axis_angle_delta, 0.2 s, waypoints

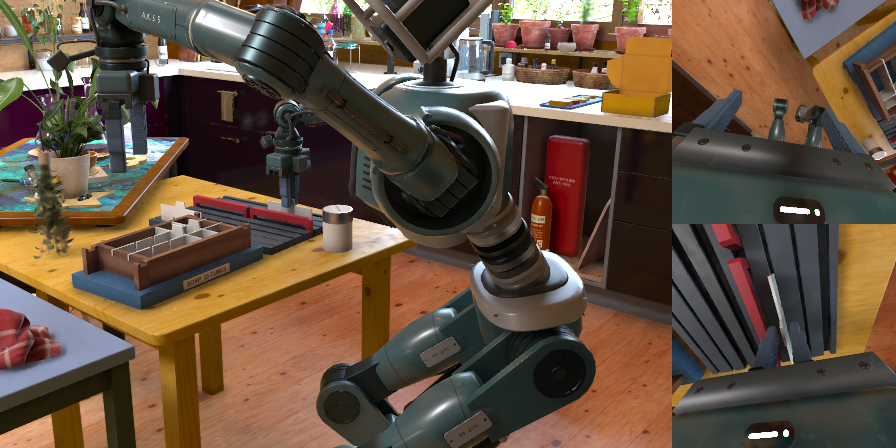R 304 -523 64, -1 0 -100, -57 -82 1, 18. L 482 196 330, 0 0 -100, 0 -100 0, 110. Base. Camera 184 1298 564, 0 -96 -29, -100 0 0

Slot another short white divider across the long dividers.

right position: 0.0 0.0 -0.3; rotation: -0.04 -1.00 0.03 0.1
left position: 0.0 0.0 0.0
base: 0.0 0.0 0.0
